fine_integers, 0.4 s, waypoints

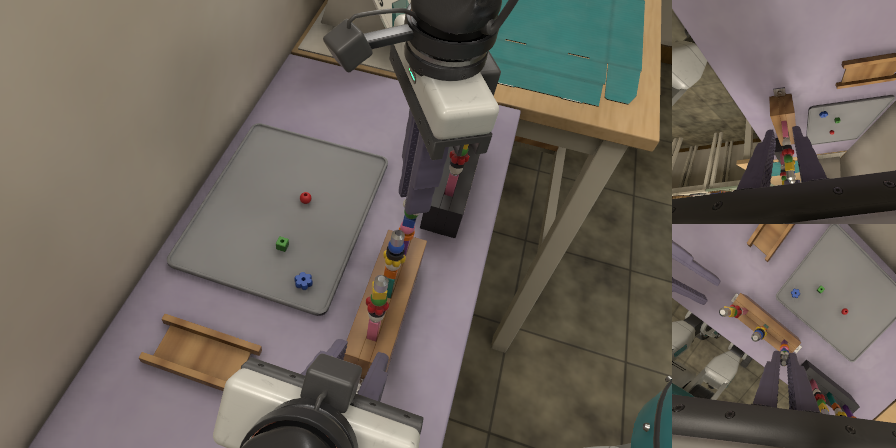R 370 -243 159, 0 0 -100, 46 -89 0, 12. L 384 -72 111, -5 -70 -71, 100 -7 -1, 28. Base. Camera 355 151 605, 14 -59 -79, -96 -27 3
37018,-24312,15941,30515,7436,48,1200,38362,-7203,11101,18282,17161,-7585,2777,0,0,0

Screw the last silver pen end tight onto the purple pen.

37063,-24305,15937,30762,-6364,55,796,38392,-7206,11114,18280,17158,-7588,2777,-15,2,0
